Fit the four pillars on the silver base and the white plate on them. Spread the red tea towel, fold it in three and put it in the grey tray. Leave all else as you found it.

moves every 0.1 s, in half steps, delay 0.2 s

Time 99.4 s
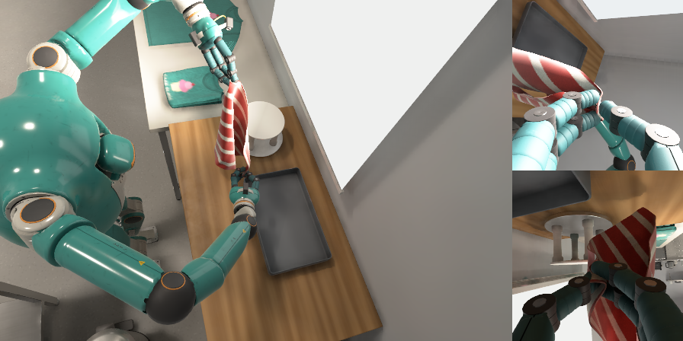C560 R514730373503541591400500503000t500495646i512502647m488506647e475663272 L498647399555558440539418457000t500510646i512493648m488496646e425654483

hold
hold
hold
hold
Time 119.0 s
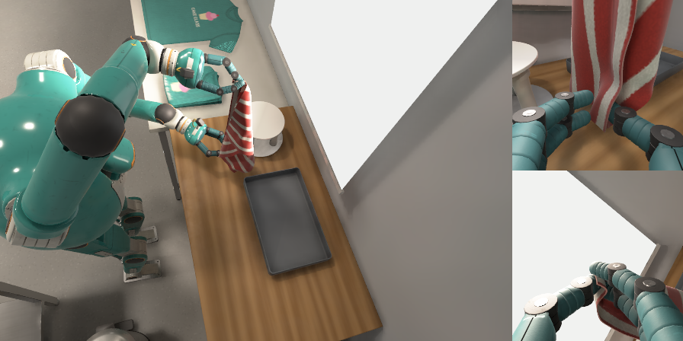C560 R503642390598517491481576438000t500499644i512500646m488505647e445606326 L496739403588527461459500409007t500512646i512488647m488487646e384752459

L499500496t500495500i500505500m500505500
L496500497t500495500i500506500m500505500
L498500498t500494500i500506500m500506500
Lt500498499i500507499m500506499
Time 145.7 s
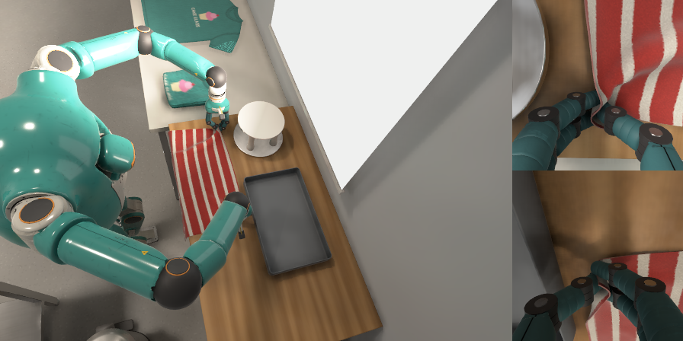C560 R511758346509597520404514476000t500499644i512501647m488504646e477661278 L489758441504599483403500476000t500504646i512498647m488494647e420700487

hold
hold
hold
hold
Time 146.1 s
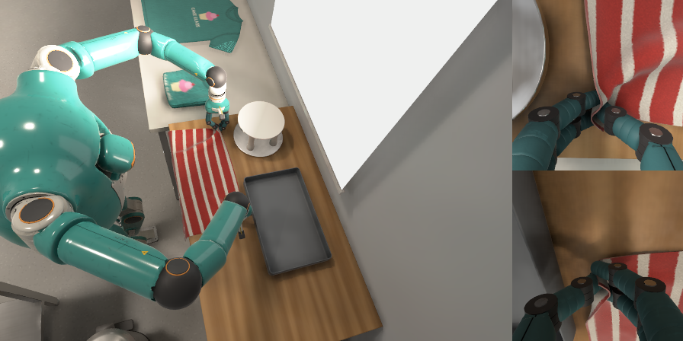C560 R511758346509597520404514476000t500499644i512501647m488504646e477661278 L489758441504599483403500476000t500504646i512497647m488494647e420700487

hold
hold
hold
hold
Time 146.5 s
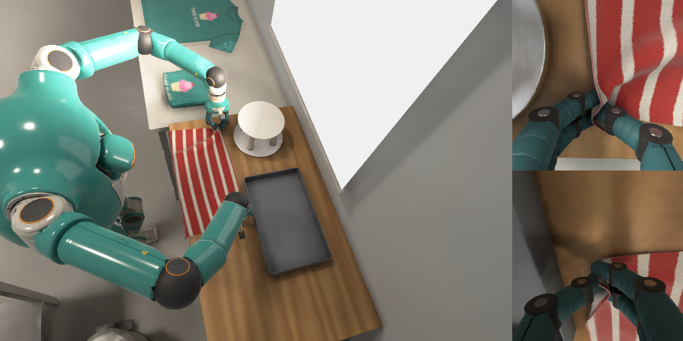C560 R511758346509597520404514476000t500499644i512501647m488504646e477661278 L489758441504599483403500476000t500504646i512497647m488494647e420700487

hold
hold
hold
hold
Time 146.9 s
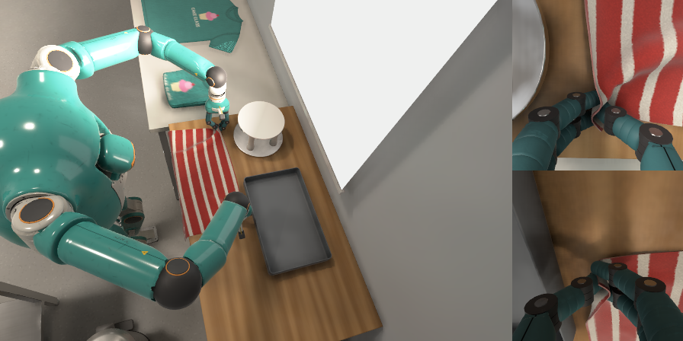C560 R511758346509597520404514476000t500499644i512501647m488504646e477661278 L489758441504599483403500476000t500504646i512497647m488494647e420700487

hold
hold
hold
hold
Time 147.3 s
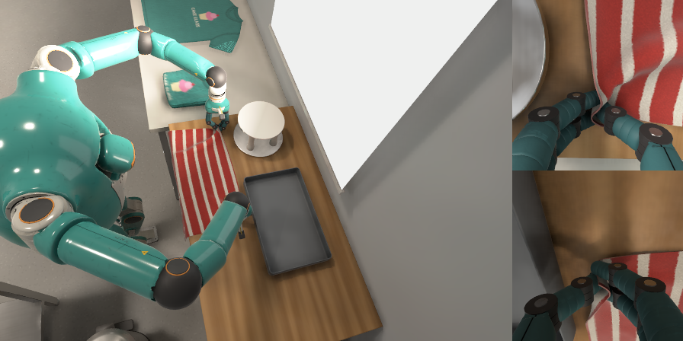C560 R511758346509597520404514476000t500499644i512501647m488504646e477661278 L489758441504599483403500476000t500504646i512497647m488494647e420700487

hold
hold
hold
hold
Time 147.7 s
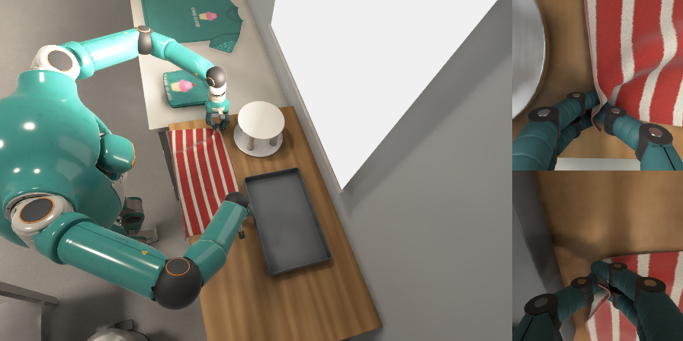C560 R511758346509597520404514476000t500499644i512501647m488504646e477661278 L489758441504599483403500476000t500504646i512497647m488494647e420700487

hold
hold
hold
hold
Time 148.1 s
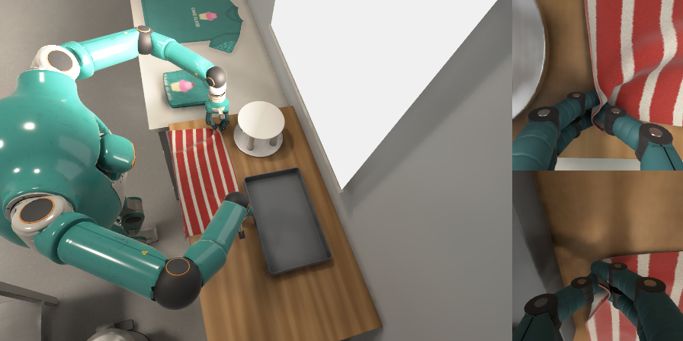C560 R511758346509597520404514476000t500499644i512501647m488504646e477661278 L489758441504599483403500476000t500504646i512497647m488494647e420700487

hold
hold
hold
hold
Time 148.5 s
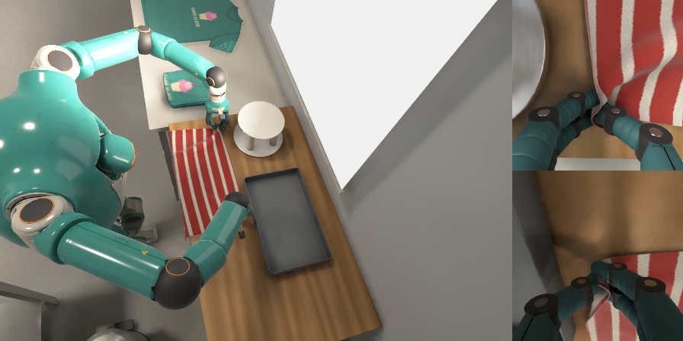C560 R511758346509597520404514476000t500499644i512501647m488504646e477661278 L489758441504599483403500476000t500504646i512497647m488494647e420700487

hold
hold
R502500498 L504500503
R507500497 L505500507
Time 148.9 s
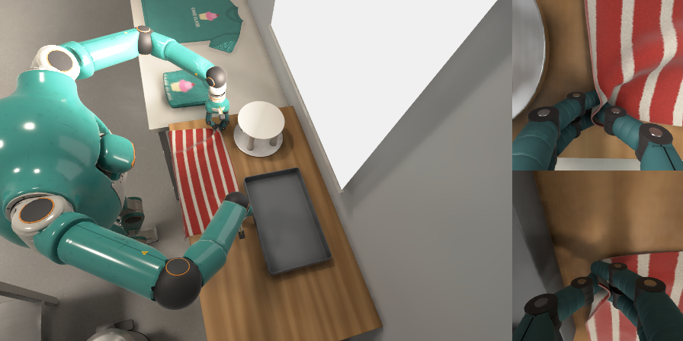C560 R511758346509597520404514476000t500499644i512501647m488504646e477661278 L489758441504599483403500476000t500504646i512497647m488494647e420700487

R507500497 L504500509
R507500497t500525483i500477486 L505500507t500471481i500523486m500524487
R504496499t500516489i500486491m500487492 L505498505t500481488i500514491m500516491
R504494501t500496498i500504497m500503498 L505496503t500500496i500497497m500500497
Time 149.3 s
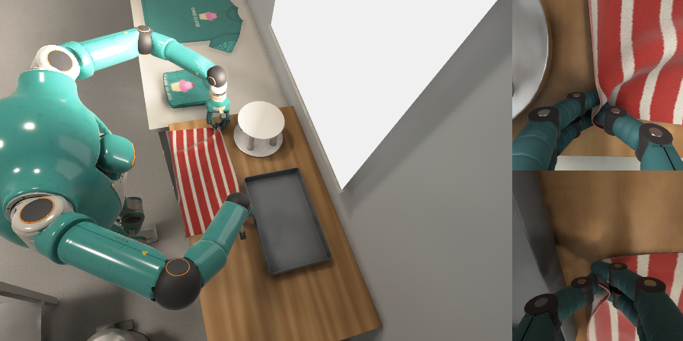C560 R512758346509597520404514476000t500499644i512501647m488504646e477661278 L489758442504599483403500476000t500504646i512497647m488494647e420700487

R504492503t500482501i500514499m500514500 L504492501t500515499i500485499m500488499
R502492500t500479502i500517500m500516501 L504492501t500518501i500483500m500487500
R502492500t500479503i500518501m500516502 L504492501t500518502i500483501m500486501
R502494500t500491501i500510501m500507501 L504494501t500507501i500492501m500494501
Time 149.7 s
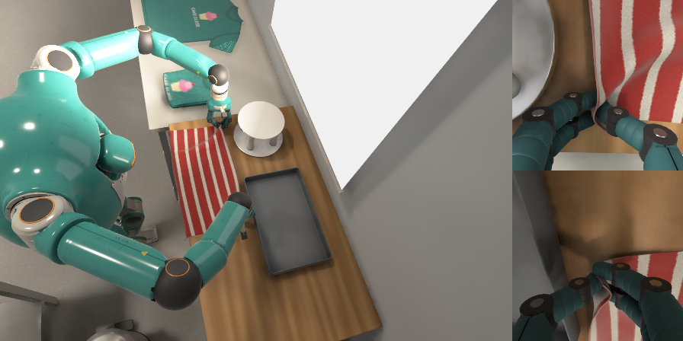C560 R513757346509597520404514476000t500496643i512505645m488508645e477661278 L490757443504599483403500476000t500507644i512493645m488491645e421700486

R502494500t500499500i500503500m500501500 L504494501t500501500i500498500
R502492500i500499500 L504490501m500501500
R504480501 L504472501
R504468503e496478501 L504454503500498500500i500501500
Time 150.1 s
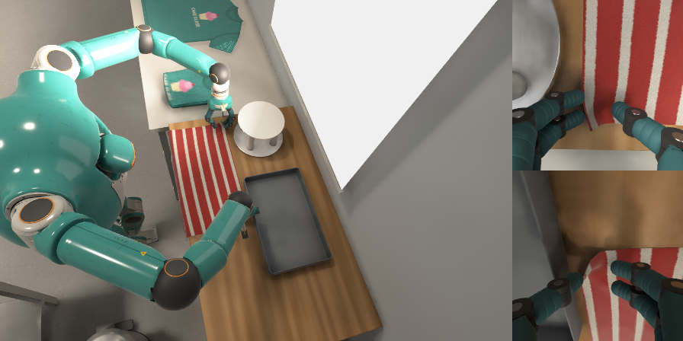C560 R513755346509597521404514476026t500478645i512521646m488521647e477660277 L491755443504599483403500476025t500522645i512479647m488480647e422699486

R502460511500502500500t500501500 L496446499500492500500
R498462518500506500500 L487450495500484502500
R494464529500510502500 L481466494502474502500
R492468539502514502500 L477484493502468502500
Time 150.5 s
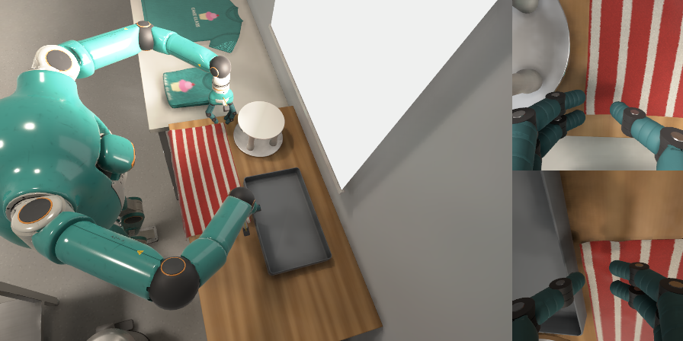C560 R514749347509597521404514477024t500479645i512520646m488520647e476656278 L492747443505599484404500473024t500521645i512480646m488480647e422695487

R487480553502520502500 L473496492501464504500
R481492562501524504500 L471498492501464504500
R480498567501524504500e515490556 L469500490501464504500
R483500566502524502500e512490560 L469500492501464504500
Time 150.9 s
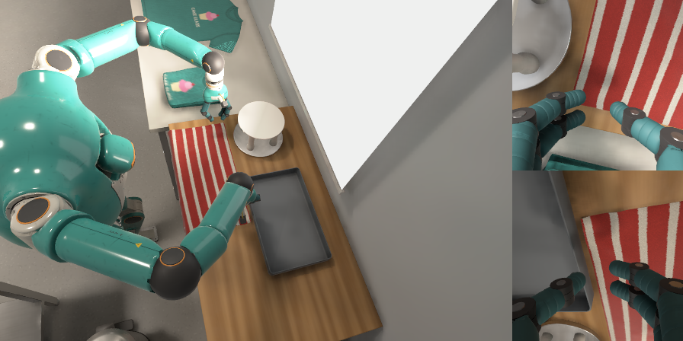C560 R512743357510597520401512490023t500479645i512520646m488520647e478653285 L486742442506599486414498449024t500521645i512480646m488480647e419693490

R483500566504526503500e510492559 L471500492502464502500
R483498566504526503500 L473498492502464502500
R483502566501526504500 L471502490502464502500
R484500568504524503500 L471500492502464502500
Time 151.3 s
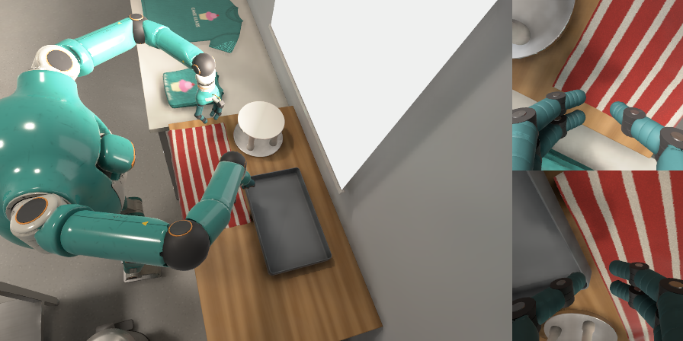C560 R509742370512597520401510506023t500479645i512520646m488520647e480651295 L480742440508599489428498430024t500521645i512480646m488480647e416693492

R484500568504524503500 L473500492502464502500
R484500568504526503500e499498565 L473500490500462502500
R484500566504526503500e495498566 L473500490500464500500
R484500566504524503500e495502564 L473500492500464500500
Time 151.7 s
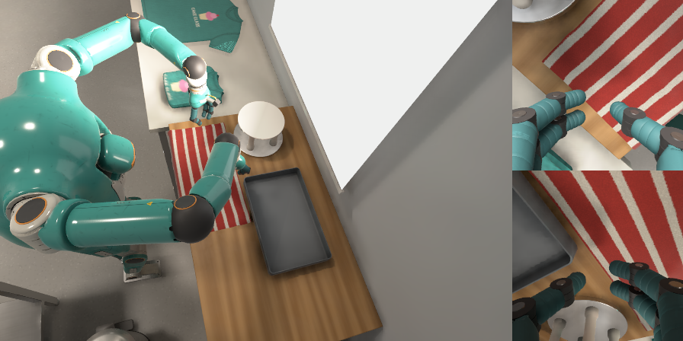C560 R505742385513597519404508525023t500479645i512520646m488520647e482652308 L474743438509599492450497413024t500521645i512480646m488480647e414693493

R484500566503524505500e493506564 L471500492500464500500
R484502566503524505500 L471502492500464502500
R486496569504524503500 L475498491500464500500
R484502568504526503500t500496500i500503500m500503500 L473502490500462500500t500503500i500497500m500497500
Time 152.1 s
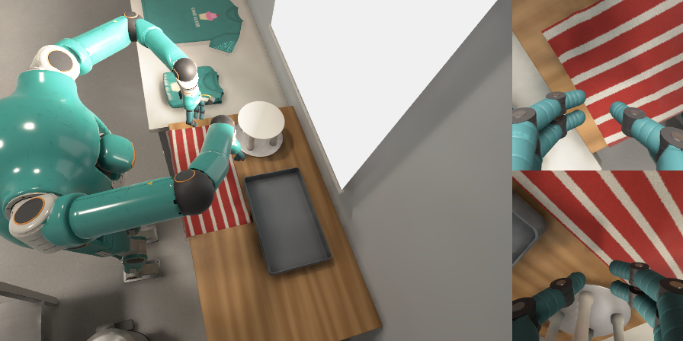C560 R502743399514597519410504543023t500479645i512520646m488520647e481652323 L468743437510599494476497403024t500521645i512480646m488480647e411694494

R484504568504526503500 L471502492500462500500
R484506568504524501500t500497500e479512565 L471504492500464500500
R484512566504524503500e476516567 L473508492500464500500
R484514566504526503500 L473512492500464500500
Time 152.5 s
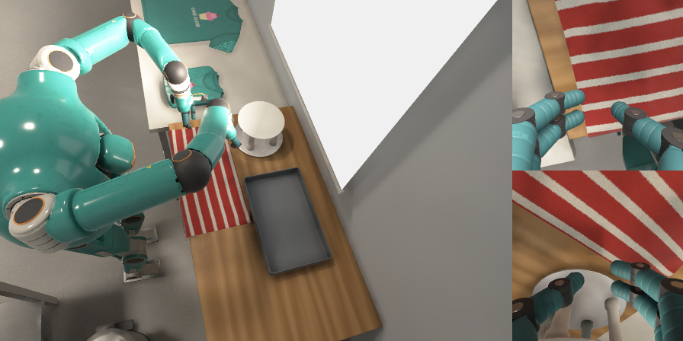C560 R499743414515597518420501560027t500477645i512521646m488522647e478655336 L462743435512599497504497400027t500523645i512479646m488479647e409694495

R485518564504524503500 L471514490498464498500
R485518564504522501500 L473514490498464498500
R488518557504522501500 L475514493500466498500
R490516549504518501500 L477512493500470498500
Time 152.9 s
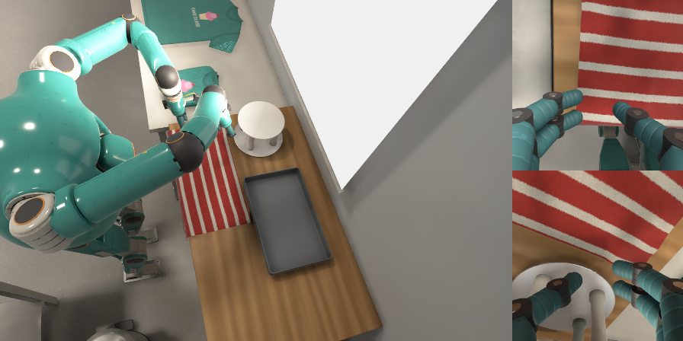C560 R496746429516597518432498574030t500476645i512522646m488523647e472660351 L456745433513599500531496405029t500524645i512477646m488477647e408697495

R492512539504514501500 L485508495500480500500
R492508531502512500500 L491504496500488500500
R496506518 L495502497500494500500
hold
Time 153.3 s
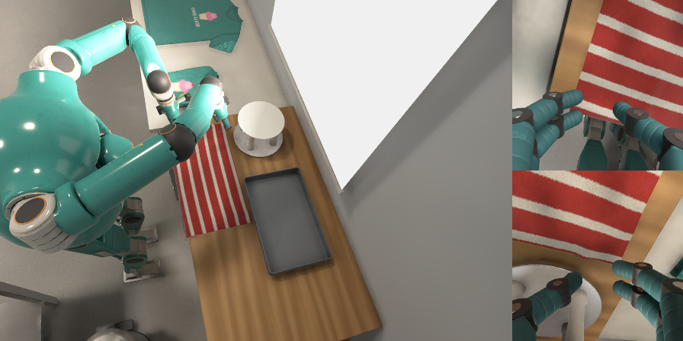C560 R493749440518597518443496582030t500476645i512522646m488523647e466668361 L451748432514599503550496414029t500524645i512477646m488477647e407699495

R500500500
hold
hold
hold
R496520501501500506500 L499514504503498505500
